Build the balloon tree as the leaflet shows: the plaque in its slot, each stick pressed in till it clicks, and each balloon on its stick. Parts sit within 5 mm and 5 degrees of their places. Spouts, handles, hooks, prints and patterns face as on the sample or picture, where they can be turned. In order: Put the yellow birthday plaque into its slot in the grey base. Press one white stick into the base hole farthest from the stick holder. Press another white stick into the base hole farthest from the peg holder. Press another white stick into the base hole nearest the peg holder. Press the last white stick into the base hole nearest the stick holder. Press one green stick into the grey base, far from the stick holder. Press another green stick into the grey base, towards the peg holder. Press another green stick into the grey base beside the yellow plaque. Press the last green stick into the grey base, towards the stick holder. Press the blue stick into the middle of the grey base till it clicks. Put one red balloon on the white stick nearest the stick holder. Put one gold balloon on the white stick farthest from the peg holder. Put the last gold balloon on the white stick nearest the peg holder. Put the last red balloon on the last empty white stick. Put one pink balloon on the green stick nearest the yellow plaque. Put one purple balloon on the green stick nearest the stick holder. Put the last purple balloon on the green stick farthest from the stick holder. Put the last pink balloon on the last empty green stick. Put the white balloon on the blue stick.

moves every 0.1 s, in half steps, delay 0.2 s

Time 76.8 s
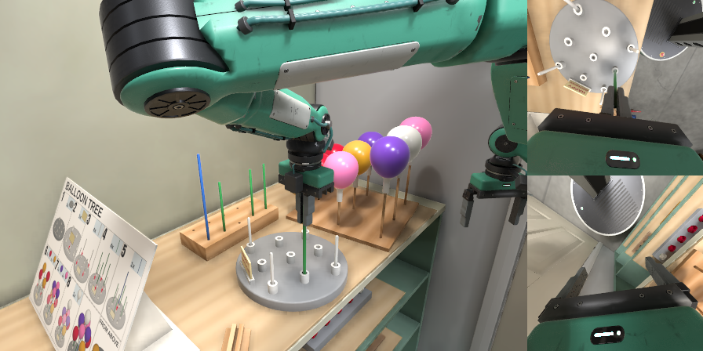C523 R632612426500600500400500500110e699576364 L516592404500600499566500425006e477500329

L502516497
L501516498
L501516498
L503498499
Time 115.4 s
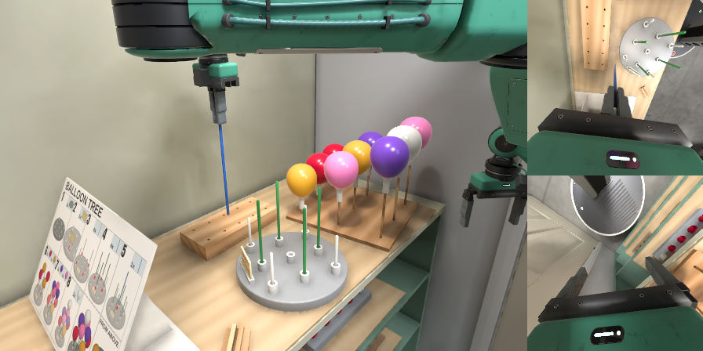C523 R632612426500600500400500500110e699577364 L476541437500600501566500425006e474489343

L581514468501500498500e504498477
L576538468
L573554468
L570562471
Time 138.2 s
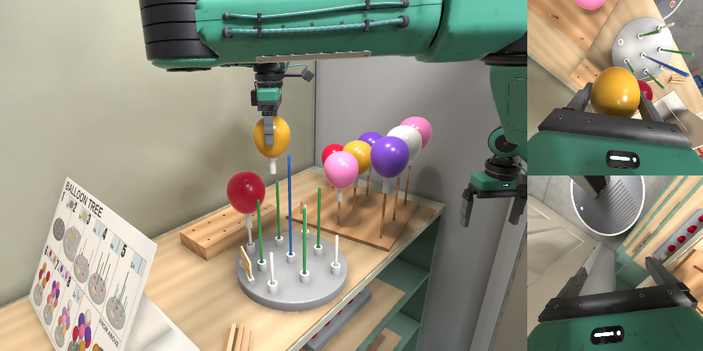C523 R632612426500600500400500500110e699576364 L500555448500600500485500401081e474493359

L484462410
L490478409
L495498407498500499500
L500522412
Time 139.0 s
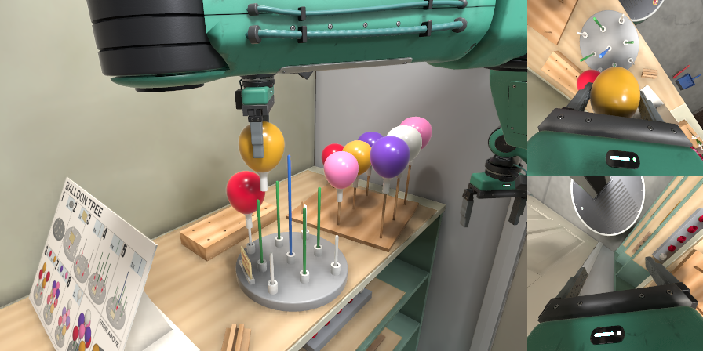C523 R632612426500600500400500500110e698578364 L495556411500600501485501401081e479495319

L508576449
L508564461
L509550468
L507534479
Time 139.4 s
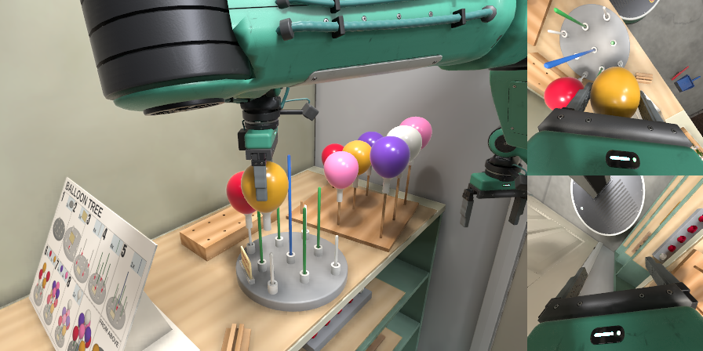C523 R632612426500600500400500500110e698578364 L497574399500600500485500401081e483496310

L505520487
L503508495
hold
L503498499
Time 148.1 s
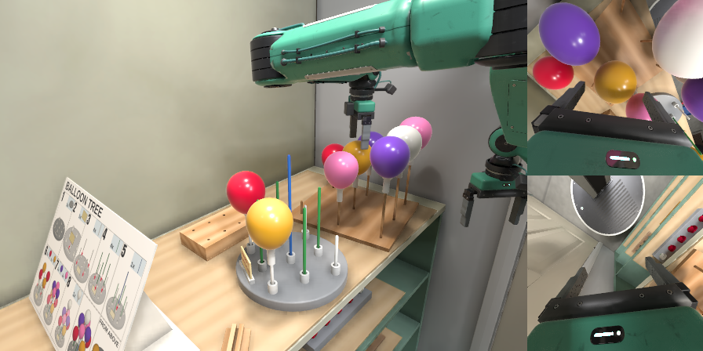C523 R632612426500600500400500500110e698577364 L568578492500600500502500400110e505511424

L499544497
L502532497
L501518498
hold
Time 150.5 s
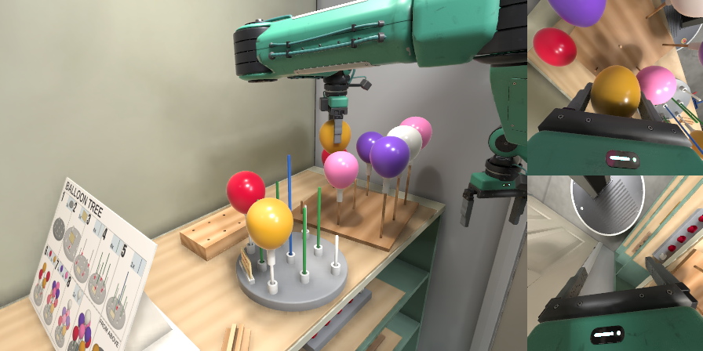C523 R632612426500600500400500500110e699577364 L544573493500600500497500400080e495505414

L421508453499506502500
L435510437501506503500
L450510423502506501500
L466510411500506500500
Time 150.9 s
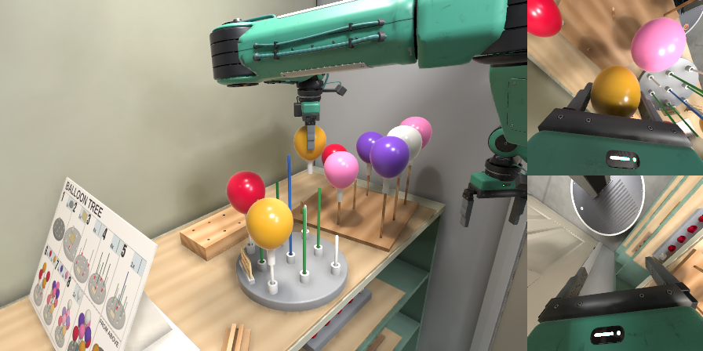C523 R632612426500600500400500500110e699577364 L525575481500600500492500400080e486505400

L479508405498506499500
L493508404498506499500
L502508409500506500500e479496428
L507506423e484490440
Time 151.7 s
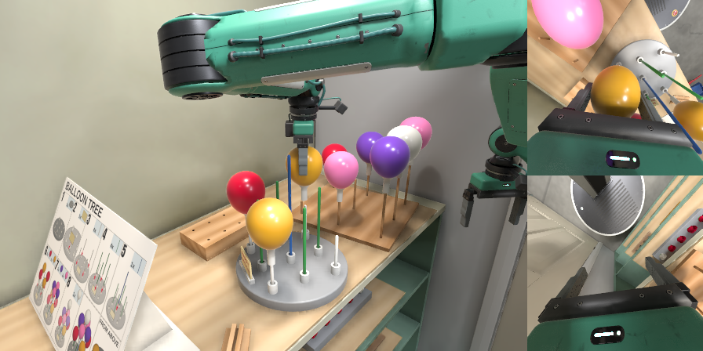C523 R632612426500600500400500500110e698577364 L521579449500600500486500401080e475504370

L503498495
hold
hold
hold
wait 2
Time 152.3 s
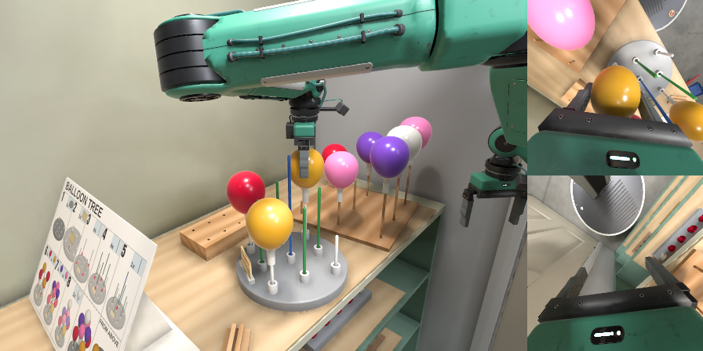C523 R632612426500600500400500500110e698577364 L521579447500600500485500401080e475504369

L504498500
hold
L504498500
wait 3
L503502499
L501508498499500502500
L501510498
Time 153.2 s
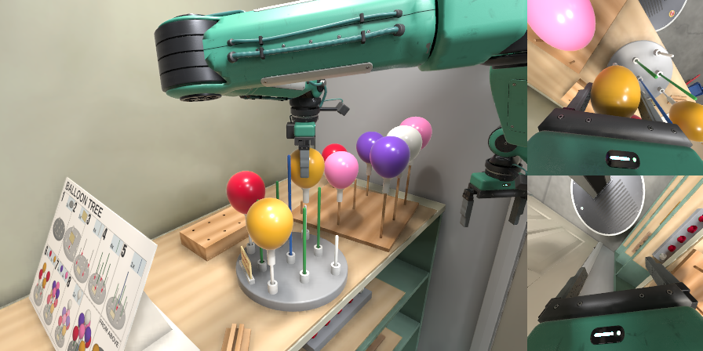C523 R632612426500600500400500500110e698577364 L522579447500600500485500401080e475504369

L501508498
L503506499
L503506499
L503506499
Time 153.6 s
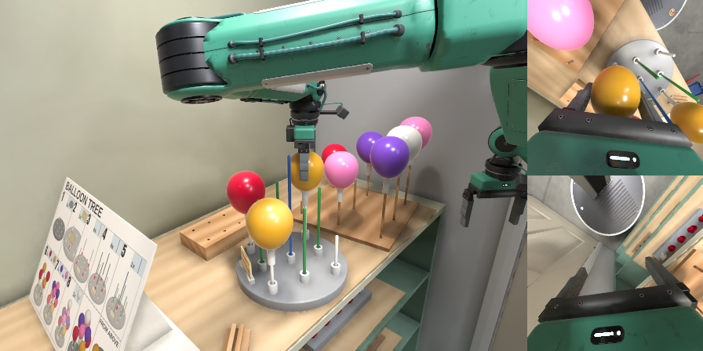C523 R632612426500600500400500500110e698577364 L521581447500600499485499401080e475505370

L503508499
L503510499
L503510499
L503510499
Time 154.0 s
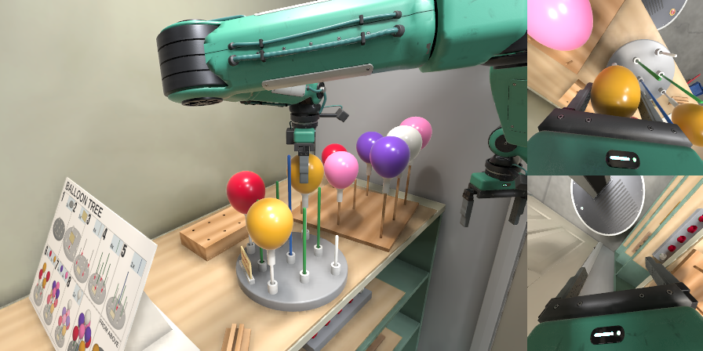C523 R632612426500600500400500500110e698577364 L521583447500600500485499401080e475506370

L503510499
L503510499
L503510499
L503508499
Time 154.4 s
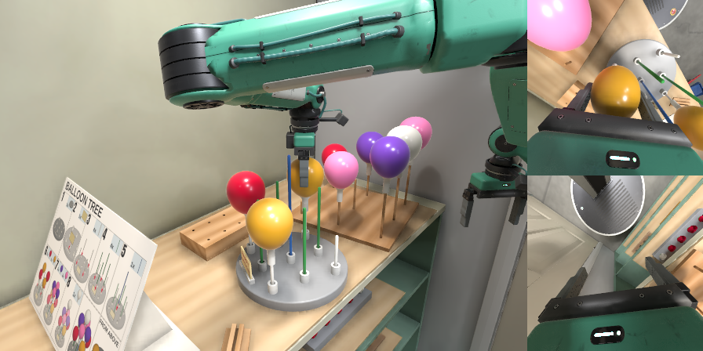C523 R632612426500600500400500500110e698577364 L521586447500600499485499401080e476507370

L503508499
L503510499
L503510499
L501514498
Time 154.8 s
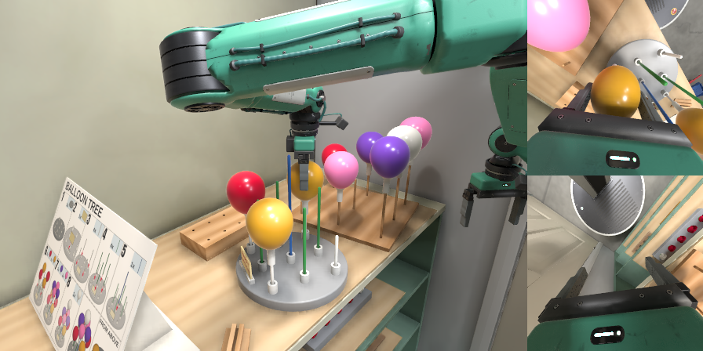C523 R632612426500600500400500500110e698577364 L521588447500600500485500401080e476508370

L501498498
hold
L502498501
hold
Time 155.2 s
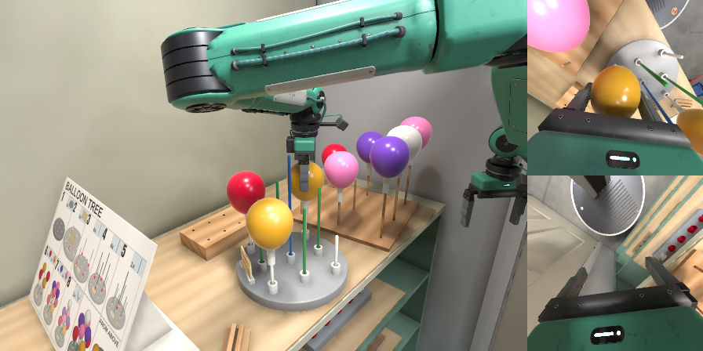C523 R632612426500600500400500500110e698577364 L521588447500600500485500401080e476508370

hold
hold
L503498499500500500531
hold
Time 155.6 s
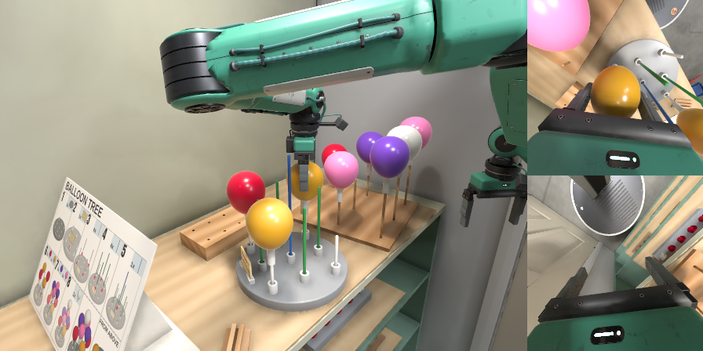C523 R632612426500600500400500500110e698577364 L521588447500600499485499401080e476508371

hold
hold
L504494498
L504486498
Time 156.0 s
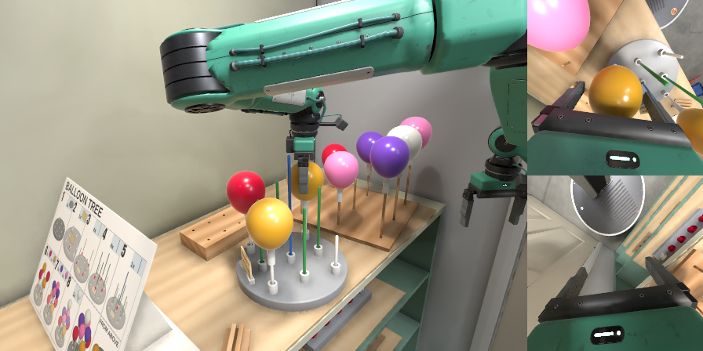C523 R632612426500600500400500500110e698577364 L521588447500600499485499401110e476508371

L503476502
L505460507500498500500
L510446515499494497500
L517436526499492497500
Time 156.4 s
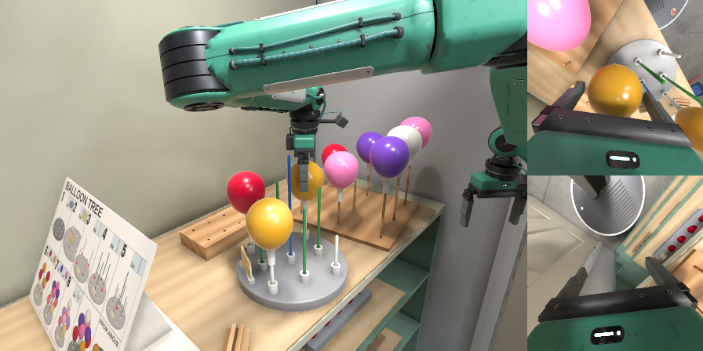C523 R632612426500600500400500500110e698577364 L521584448500600499486499401110e476507370

L523434541501488498500
L527444557502484497500
L534458570501482494500
L539476580501482494500e524496578
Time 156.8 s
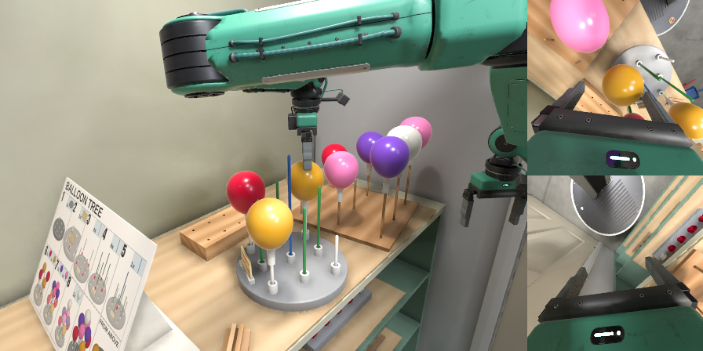C523 R632612426500600500400500500110e698577364 L525571455502600500493500400110e477503378

L543492587502482497500e530502584
L542502591502482497500e534506582
L544508592503480495500
L546512593503480495500
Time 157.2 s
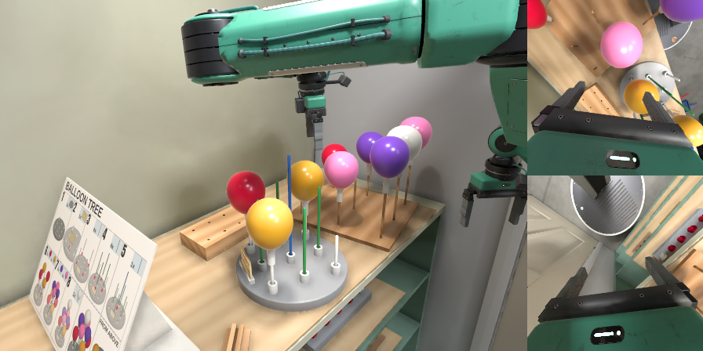C523 R632612426500600500400500500110e698577364 L533567473506600501507501400110e483503395

L544516592503482495500
L542520591503482495500
L542522591503482495500
L542524591503480495500
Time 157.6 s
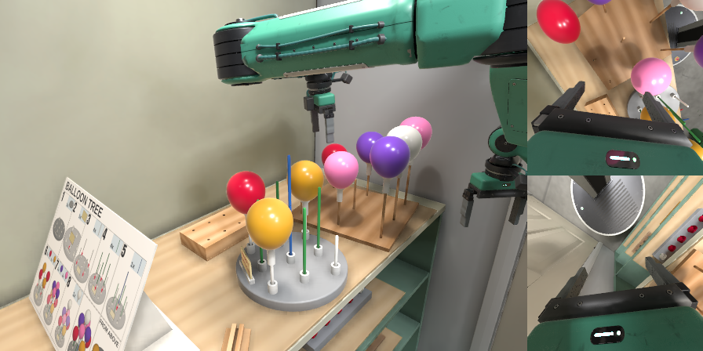C523 R632612426500600500400500500110e699577364 L542570494510599503522501402110e494507413

L542528588503480495500
L540530587505482496500
L539534585505482496500
L535540575503482495500
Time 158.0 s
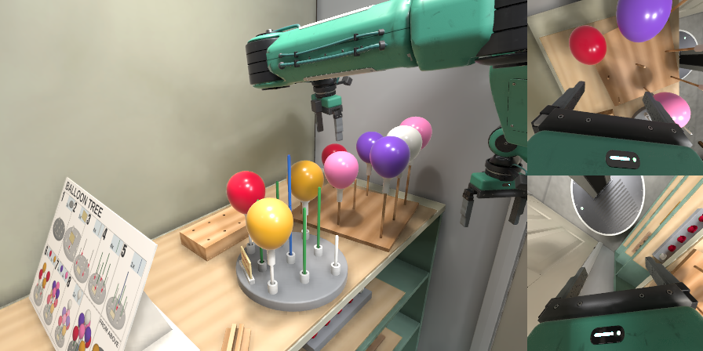C523 R632612426500600500400500500110e699577364 L552577517515599506538500407110e509512428

L528542564502484497500
L521540549504486498500
L515536534504490498500
L506526517503494499500
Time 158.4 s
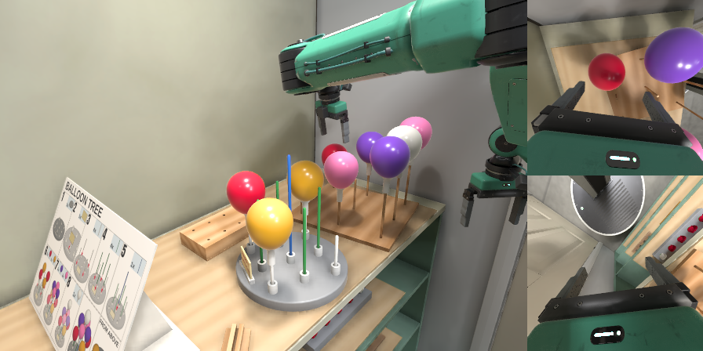C523 R632612426500600500400500500110e699577364 L559585530517598508548499412110e524517438

L505514507502496501500
L501506503
hold
hold
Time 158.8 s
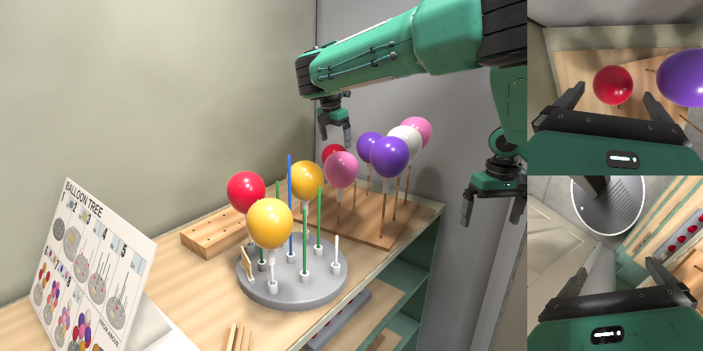C523 R632612426500600500400500500110e699577364 L560590535517598510552500415110e529519440

hold
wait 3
L500498496
L499498495
hold
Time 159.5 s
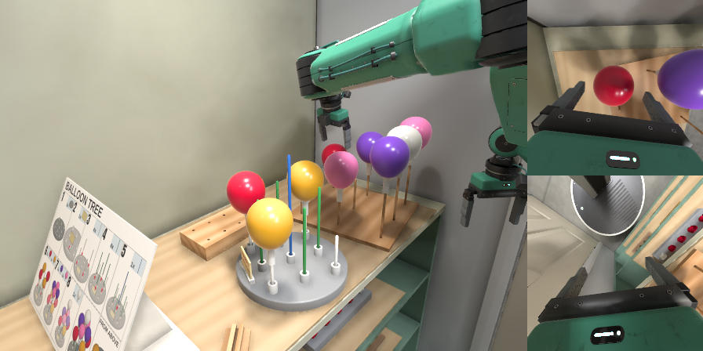C523 R632612426499600500400499500110e699577364 L560590535517598511552500414110e529519439

hold
hold
L501506498
L501518498
L501532498
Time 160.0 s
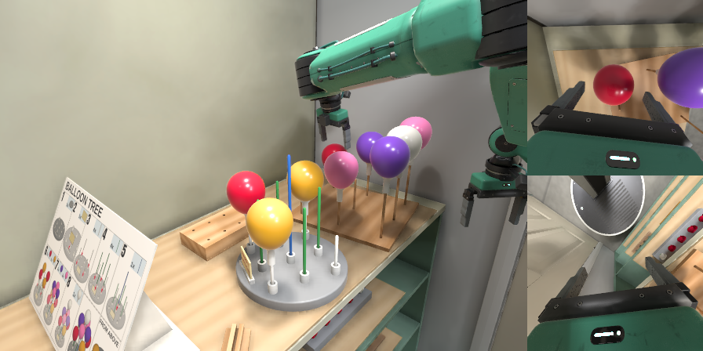C523 R632612426500600500400500500110e699577364 L560591534517598511552500414110e529520439

L501544498
L501548498
L501542498
L501530498
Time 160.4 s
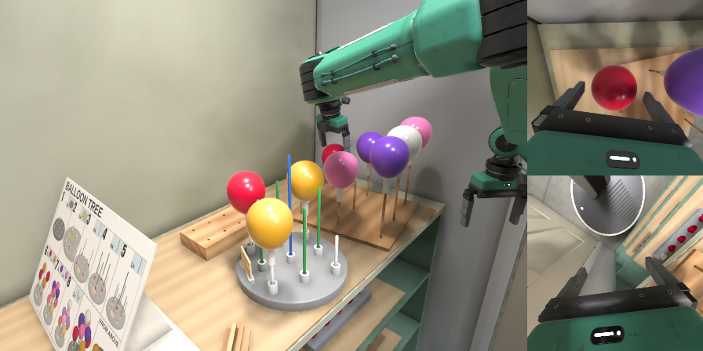C523 R632612426500600500400500500110e699577364 L560599535517598510552500415110e533524440

L499518497
L502508497
hold
hold
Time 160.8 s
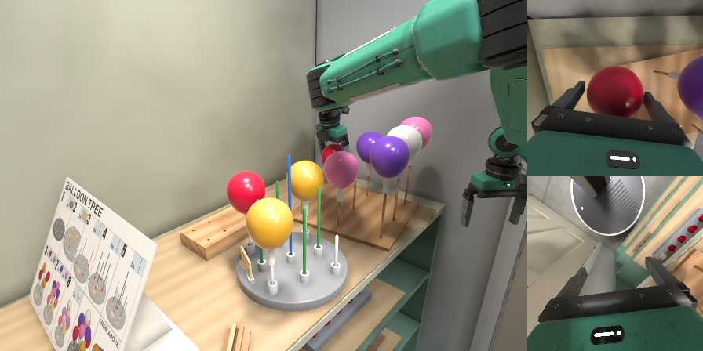C523 R632612426499600500400499500110e699577364 L560606535517598510552500414110e535527440

L501496498501498498475
hold
L499498497500500500500
hold
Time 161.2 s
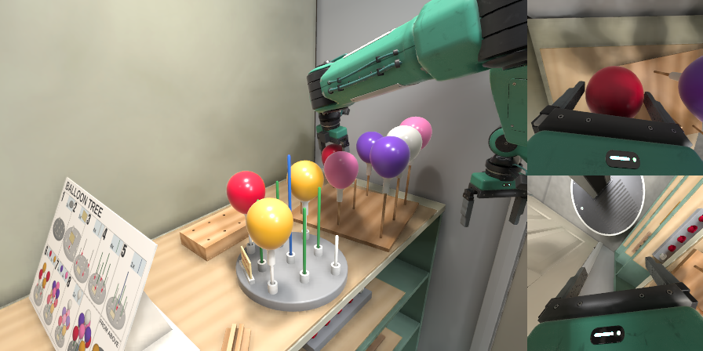C523 R632612426499600500400499500110e699577364 L560605535518598511553500415110e535527440

hold
hold
hold
hold
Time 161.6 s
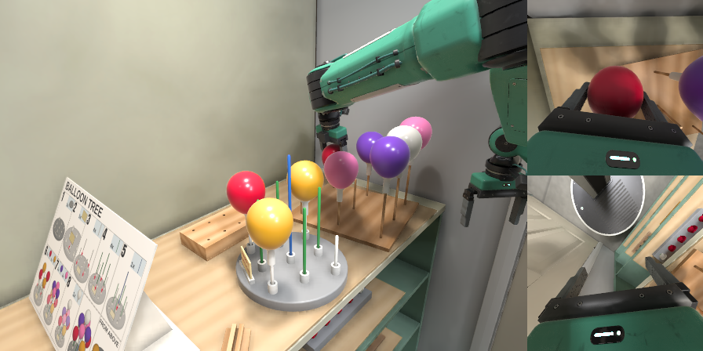C523 R632612426500600500400500500110e699577364 L560605535518598511552500415087e535527440

hold
L502490497500500500493
L502482497
L501468498
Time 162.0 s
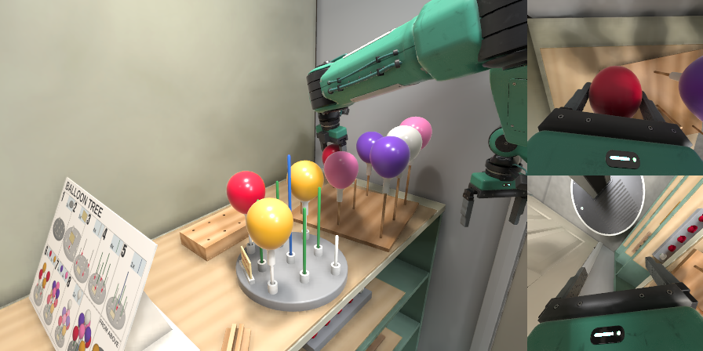C523 R632612426500600500400500500110e699577364 L560604535518598511552500415082e535526440

L500454496
L498438487500502500500
L496430479500504500500
L492424466500506500500
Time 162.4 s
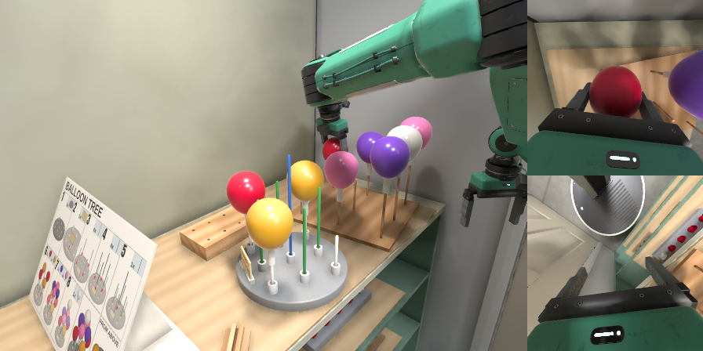C523 R632612426499600500400499500110e699577364 L560596534518598511552500414084e530522439

L491424451500508500500
L489426434500512500500
L488428424500514500500
L486430416498514499500
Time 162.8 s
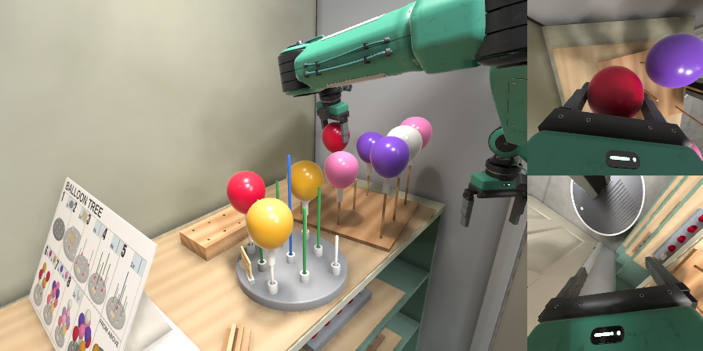C523 R632612426499600500400499500110e699577364 L558579524518598510546501411089e515514432

L485432413498514499500
L484434410498514499500
L484436410498516499500
L487436410498516499500
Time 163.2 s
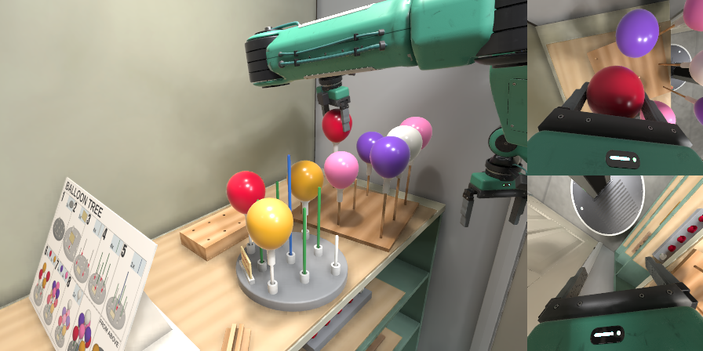C523 R632612426500600500400500500110e699577364 L554565505519598508537501407091e499507419

L487436410498514499500
L485442409498514499500
L484450408498516499500
L485464406498516499500
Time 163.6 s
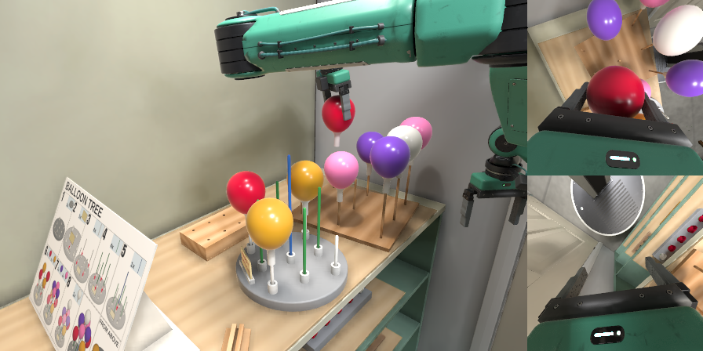C523 R632612426500600500400500500110e699577364 L550550483520598506525501403091e488501405

L485480402498514499500e464484426
L483500401498514499500e467494421
L483518401498514499500
L485534402500516500500
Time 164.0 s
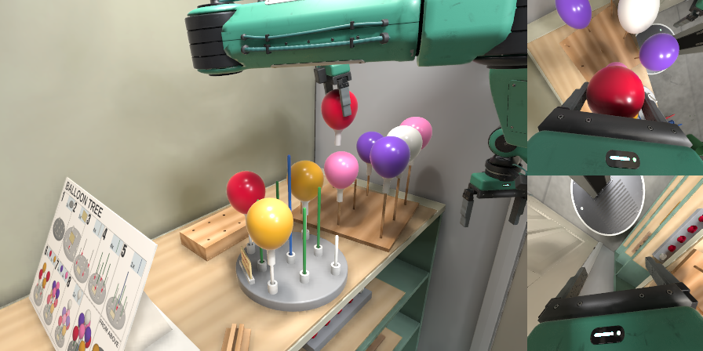C523 R632612426500600500400500500110e698577364 L546547465521598504515500401091e480498388

L485544402500516500500
L485546402497514501500
L486548404497514501500
L486550404500514500500
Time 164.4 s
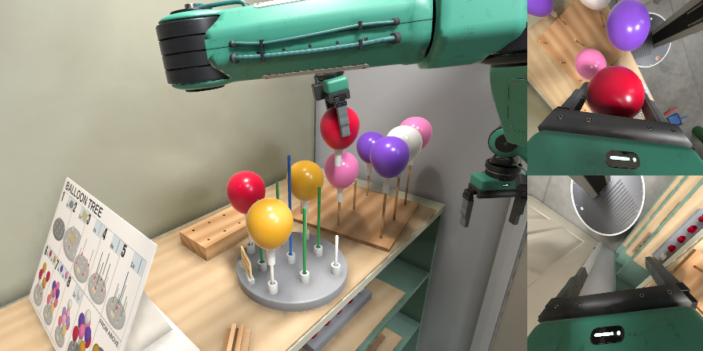C523 R632612426500600500400500500110e699577364 L542556443521598501504500400091e475502368

L486552407500514500500
L487552410500514500500
L488554417497514501500
L490548432497512501500
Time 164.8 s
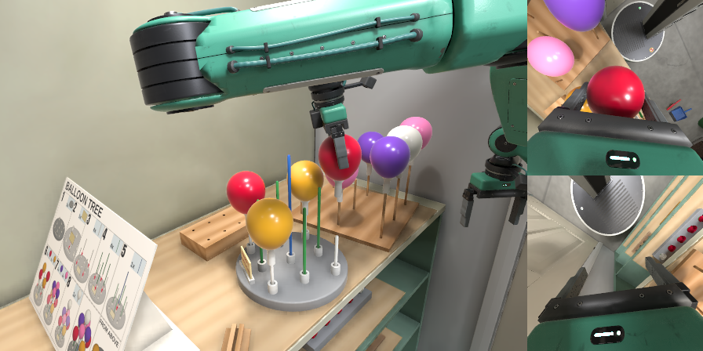C523 R632612426500600500400500500110e699577364 L538570420521598499492501400091e474505347

L493540448500508500500
L496526467500506500500
L499514481
L501508489
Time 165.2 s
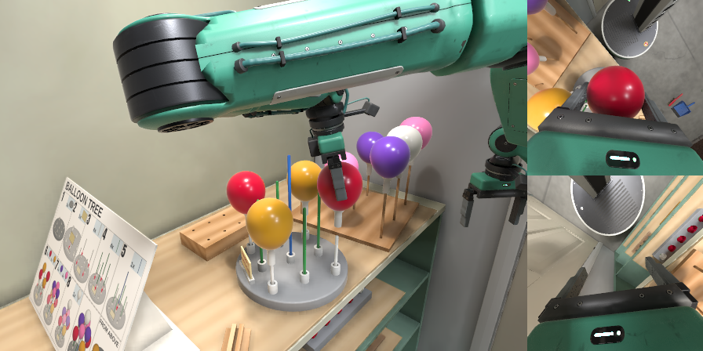C523 R632612426500600500400500500110e698577364 L536578410521598497485500401091e476506336

hold
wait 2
L503498499
hold
hold
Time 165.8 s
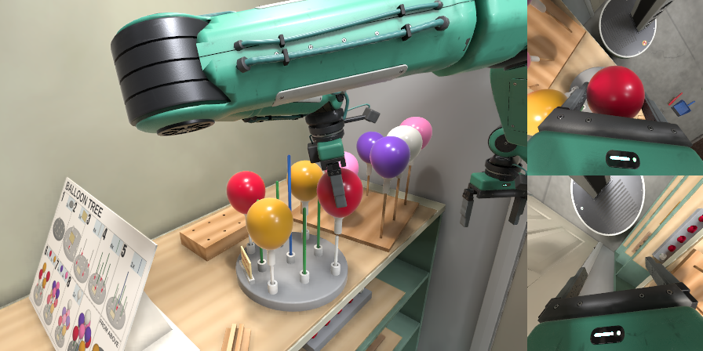C523 R632612426500600500400500500110e698577364 L536579409521598497486500401091e476506334

hold
hold
L504498500
L506498501
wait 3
L502502501
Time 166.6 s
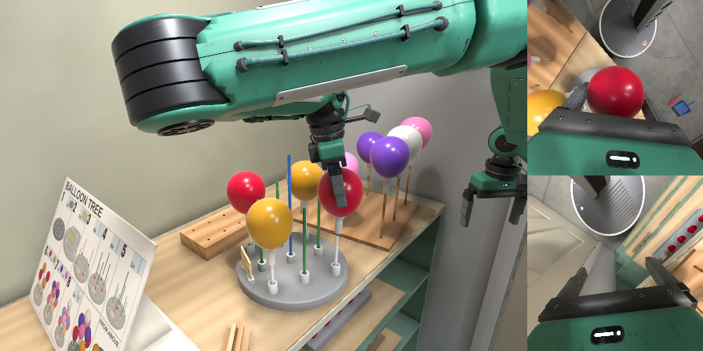C523 R632612426500600500400500500110e698577364 L536578410521598497486500401091e476506335

L500506500501502503500
L500508500
L500508500499500502500
L502508501e498496508
L503508499499500502500
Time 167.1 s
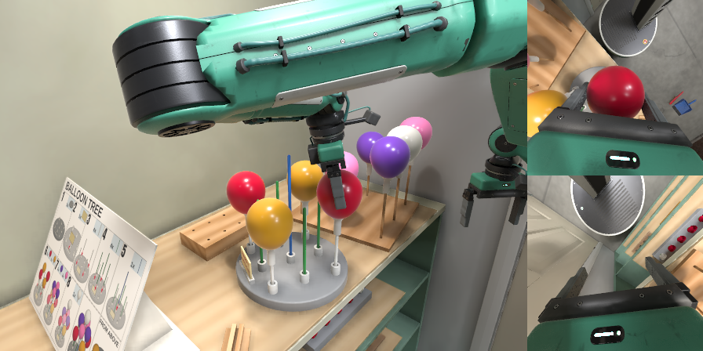C523 R632612426500600500400500500110e698577364 L536580410520598497485500401091e476507335

L503506499
L504508498
L503510499
L503510499
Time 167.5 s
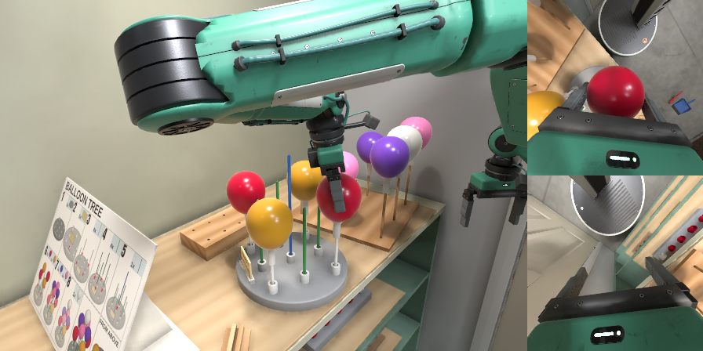C523 R632612426500600500400500500110e698577364 L536582410519598496485499401091e476507337

L503510499
L503510499
L503510499
L503510499
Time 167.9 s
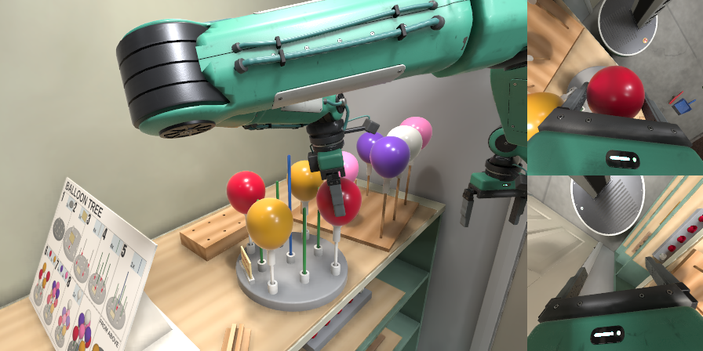C523 R632612426500600500400500500110e698577364 L536585410519598496485499401091e476508337

L503510499
L503510499
L503512499
L503512499
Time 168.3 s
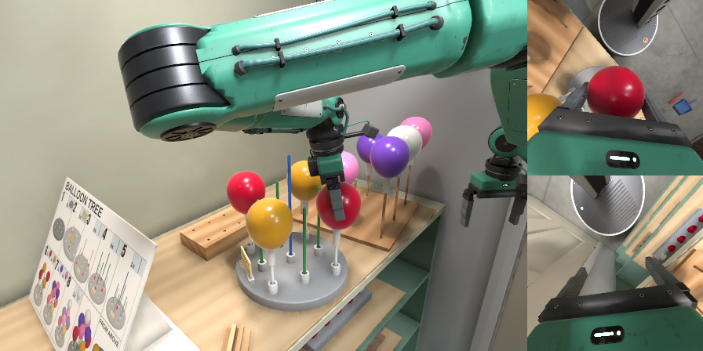C523 R632612426500600500400500500110e698577364 L536587410519598496485499401091e476509338

L503498499
L501498498
hold
hold
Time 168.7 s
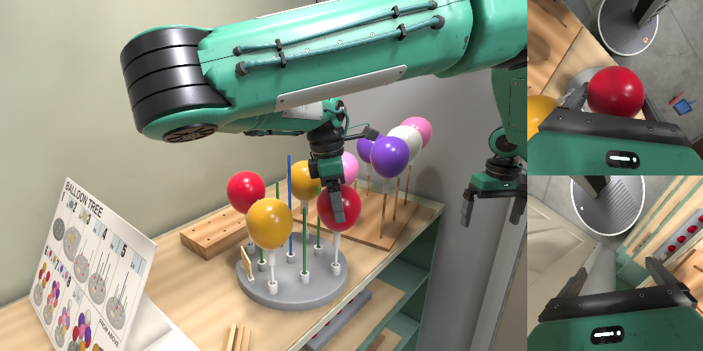C523 R632612426500600500400500500110e698577364 L536588410519598496485499401091e476509338

hold
hold
L503498499500500500519
hold
hold
